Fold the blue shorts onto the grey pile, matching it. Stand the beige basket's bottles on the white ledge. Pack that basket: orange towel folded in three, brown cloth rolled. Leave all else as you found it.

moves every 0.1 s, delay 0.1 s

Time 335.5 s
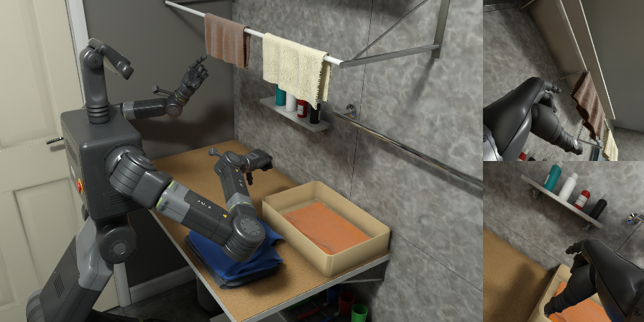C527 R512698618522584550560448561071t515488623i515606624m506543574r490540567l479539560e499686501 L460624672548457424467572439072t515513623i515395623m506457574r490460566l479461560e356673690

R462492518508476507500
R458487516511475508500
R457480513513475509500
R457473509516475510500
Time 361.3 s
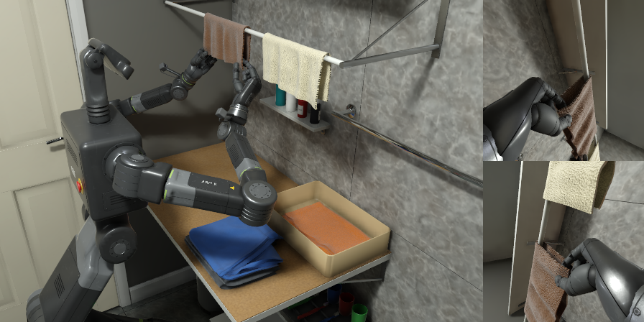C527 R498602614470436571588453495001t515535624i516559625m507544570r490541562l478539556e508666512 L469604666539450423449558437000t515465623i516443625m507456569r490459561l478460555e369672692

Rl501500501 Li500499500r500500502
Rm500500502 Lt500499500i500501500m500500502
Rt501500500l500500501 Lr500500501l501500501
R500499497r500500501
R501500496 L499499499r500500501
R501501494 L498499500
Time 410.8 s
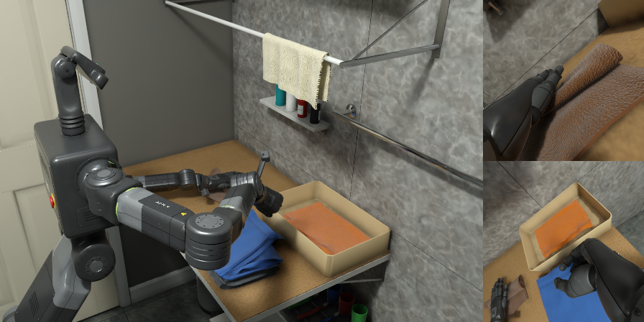C527 R516692561478551583588547494006t515532625i515561625m507544575r490541566l479539560e481647448 L487757668540588524423547456029t556395573i526356597m504347602r482355597l460375583e372721630

L501512500499500502500
L500508500499500501500
hold
hold
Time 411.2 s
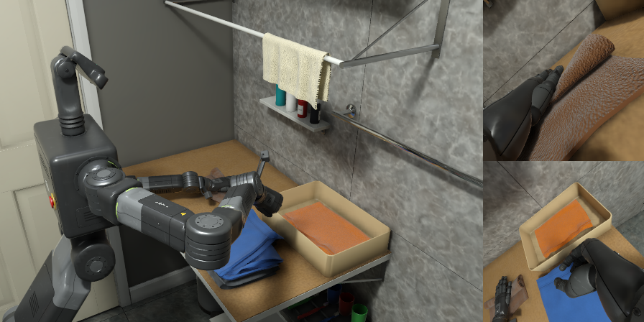C527 R516692561478551583588547494006t515532625i515561625m507544575r490541566l479539560e481647448 L489762668538590522422544455029t556395573i526356597m504347602r482355597l460375583e375721630

hold
L497501499
L494501498e493501501
L491501496e490502501
L489500495
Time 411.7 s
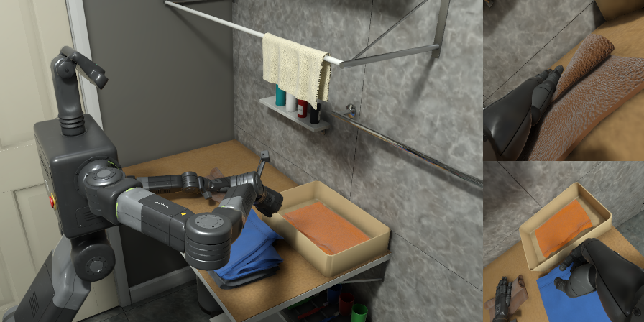C527 R516692561478551583588547494006t515532625i515561625m507544575r490541566l479539560e481647448 L487762667538590522422544455028t556395573i526356597m504347602r482355597l460375583e373721630

L487500494
L484500493
L483499492
L482499491
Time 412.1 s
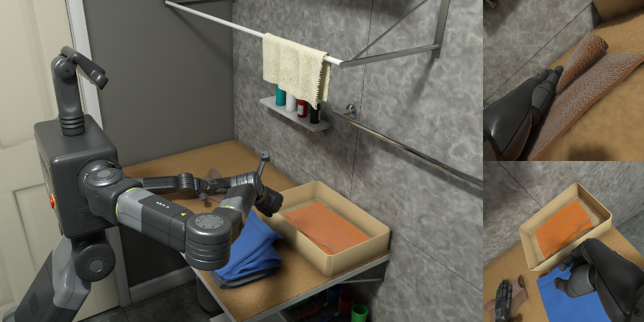C527 R516692561478551583588547494006t515532625i515561625m507544575r490541566l479539560e481647448 L483762665538590522422544455028t555395573i526356597m504347602r482355597l460375583e369722629

L482499490
L482500491
L483500492
L484500492
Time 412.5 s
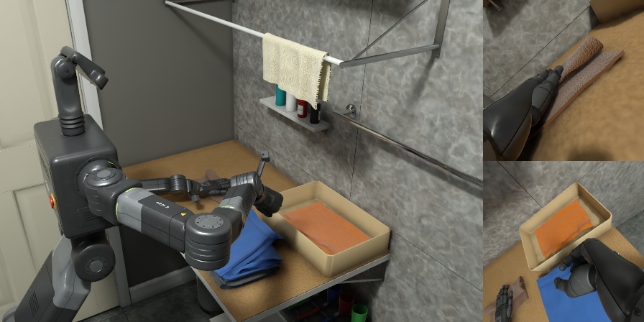C527 R516692561478551583588547494006t515532625i515561625m507544575r490541566l479539560e481647448 L476761661538590522422544455028t555395573i526356597m504347602r482355597l460375583e361723627

L486500493
L488500495
L491500496
L493501497
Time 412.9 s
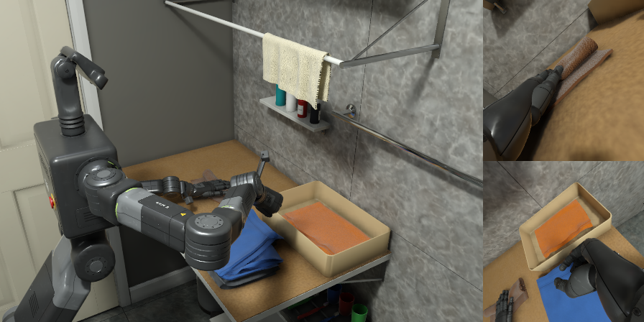C527 R516692561478551583588547494006t515532625i515561625m507544575r490541566l479539560e481647448 L471761658538590522422544456028t555395573i526356597m504347602r482355597l460375582e356724625

L496501499
hold
hold
hold
L496500499
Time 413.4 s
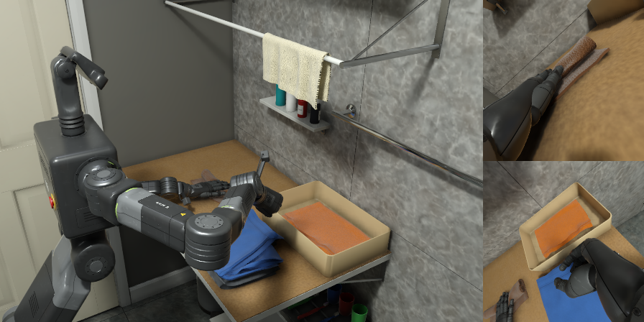C527 R516692561478551583588547494006t515532625i515561625m507544575r490541566l479539560e481647448 L469761657538590523422544456029t556395573i526356596m504347602r482355597l460375582e354724624

L494500498
L492500497
L491500496
L489500494
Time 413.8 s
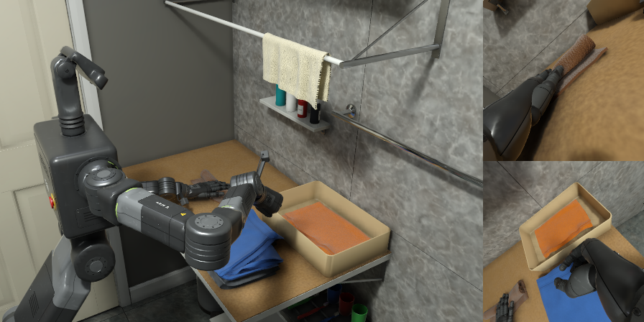C527 R516692561478551583588547494006t515532625i515561625m507544575r490541566l479539560e481647448 L467761655538590523422544456029t556395573i526356596m504347602r482355597l460375582e352724623

L487500493
L485499492
L483498491
L483497491
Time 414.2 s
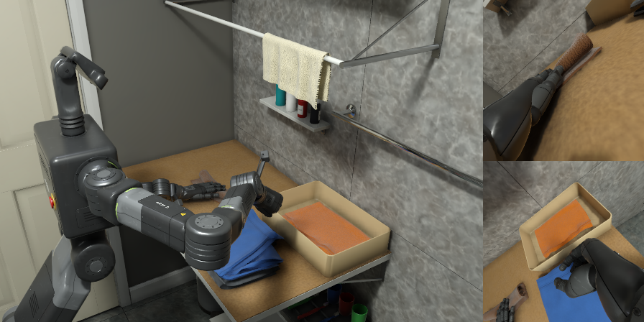C527 R516692561478551583588547494006t515532625i515561625m507544575r490541566l479539560e481647448 L460760652538590522422544455029t556395573i526356596m504347602r482355597l460375582e345724620

L484497492e483497496
L485497492e484497497
L486497493
L488498494
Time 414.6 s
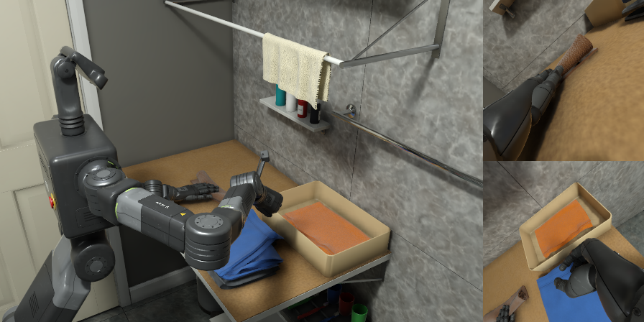C527 R516692561478551583588547494006t515532625i515561625m507544575r490541566l479539560e481647448 L455759648538590522422544455029t556395573i526356596m504347602r482355597l460375582e340724619

L490497495
L492498496
L494498497
L496499498
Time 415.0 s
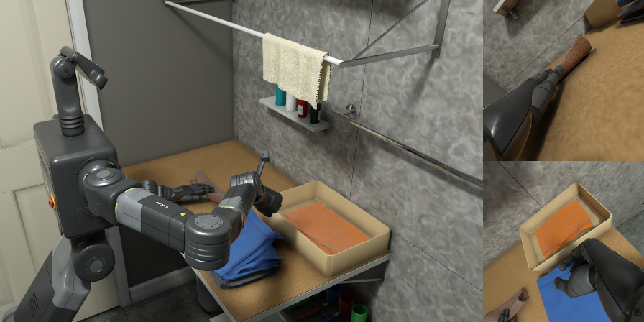C527 R516692561478551583588547494006t515532625i515561625m507544575r490541566l479539560e481647448 L451759646538590522422544455029t556395573i526356596m504347602r482355597l460375583e336723617

hold
hold
hold
L501495501
L502490502500500499500
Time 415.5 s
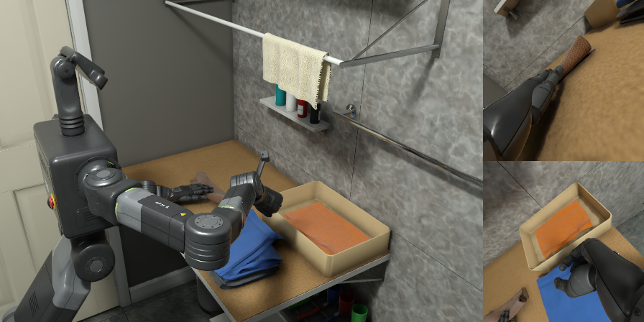C527 R516692561479551583588547494006t515532625i515561625m507544575r490541566l479539560e481647448 L450758646538590522422544455029t556395573i526356596m504347602r482355597l460375583e335723616

L504487503501500498500
L507486506502500498500
L512487509502500497500
L517490512
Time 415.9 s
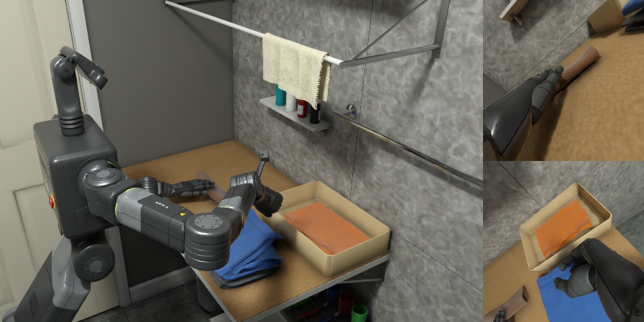C527 R516692561479551583588547494006t515532625i515561625m507544575r490541566l479539560e481647448 L453753647540588524423547456029t556395573i526356596m504347602r482355597l460375583e336723618

L520494513501500498500
L520498513
L518500512500500499500
L516499511500500499500
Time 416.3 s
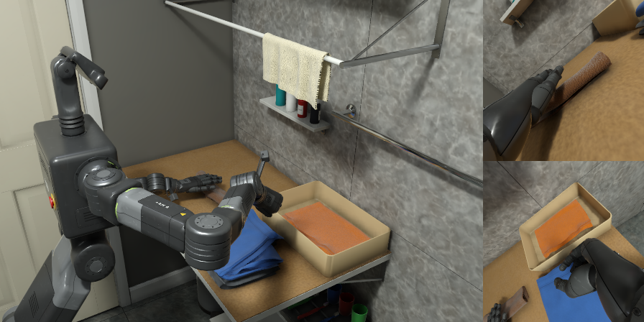C527 R516692561479551583588547494006t515532625i515561625m507544575r490541566l479539560e481647448 L461751653542587525424549457029t556395573i526356596m504347602r482355597l460375583e343724621

L514499508
L511499507
hold
L501500502
